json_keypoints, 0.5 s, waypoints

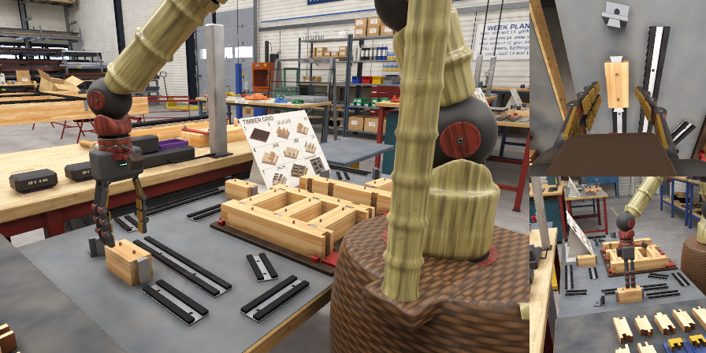R 503 407 105, 0 0 -100, 22 -97 0, 68. Base. Camera -278 592 436, 78 -56 -27, -58 -82 0
{"arm": {"points": [503.7, 407.3, 224.7, 493.2, 450.2, 104.7, 513.1, 364.2, 104.8]}, "base": [0.0, 0.0, 0.000]}

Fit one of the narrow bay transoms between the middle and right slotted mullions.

{"arm": {"points": [500.7, 407.1, 174.0, 491.0, 450.5, 54.1, 510.8, 364.5, 53.9]}, "base": [0.1, 0.1, 0.000]}
